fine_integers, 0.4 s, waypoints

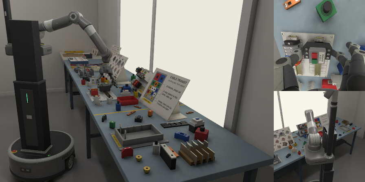R 11 -632 68, -1 2 -100, 48 -87 -3, 80, tips 0 -59 176, 30 94 176, 0 45 177, -30 94 177. Base. Camera -1871 -1135 608, 95 11 -29, 13 -99 3
1050,-63215,6772,-30173,-7807,99,8048,0,-5892,17592,3034,9405,17605,0,4486,17672,-3034,9408,17652,0,0,0

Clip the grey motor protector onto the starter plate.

1129,-63296,5266,-30191,-7778,82,6541,0,-1524,16737,3034,9412,17599,0,-1310,15373,-3034,9415,17646,2,-1,5
